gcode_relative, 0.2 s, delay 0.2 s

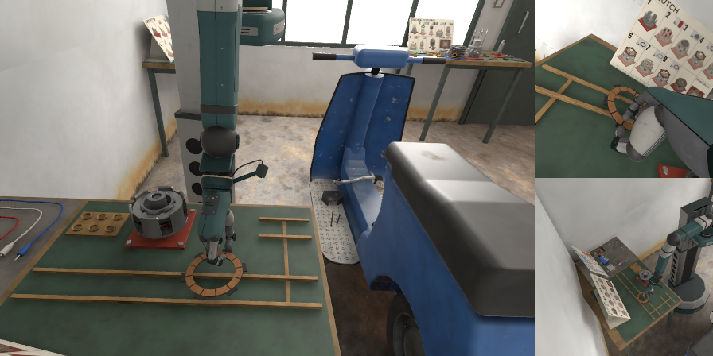R 158 -585 28, 19 -2 -98, -12 -99 0, 7, tips 18 31 107, 18 61 108, 6 45 63. Base. Camera 310 -981 499, -14 82 -55, 98 19 3

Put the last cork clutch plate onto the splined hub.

G91 G1 X0.1 Y-0.4 Z26.9 A0.0 B0.0 C0.0 S0.0
